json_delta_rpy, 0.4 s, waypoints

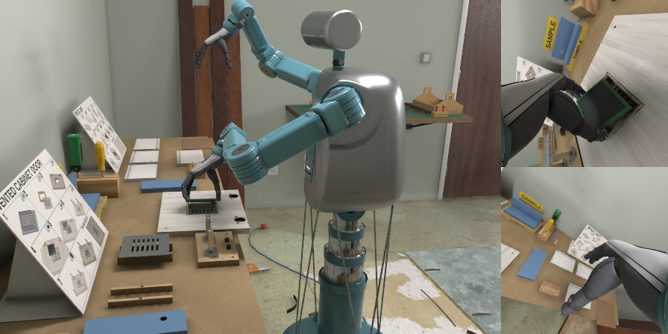R 502 -242 448, 0 0 -100, 100 0 0, 96, tips 15 -12 123, 21 106 124, 4 106 125. L 477 145 65, -9 39 -92, -97 -23 0, 83, tips 16 3 125, 20 -95 126, 4 -96 125. Base. Camera 189 1550 602, 9 -95 -29, -100 -10 1

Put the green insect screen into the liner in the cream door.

{"right": {"position": {"x": 0.0, "y": 0.1, "z": 0.0}}, "left": {"position": {"x": 0.8, "y": 1.0, "z": -1.4}, "rotation": {"roll": -0.5, "pitch": 0.0, "yaw": 0.0}, "grip": 0.71, "thumb": {"thumb_x": 0.3, "thumb_y": -7.4, "thumb_z": 1.0}, "index": {"index_x": 0.6, "index_y": 4.8, "index_z": 0.5}, "middle": {"middle_x": 0.1, "middle_y": 2.7, "middle_z": 0.1}}, "base": {"forward": -0.1, "left": -0.3, "turn_left": 0.0}}
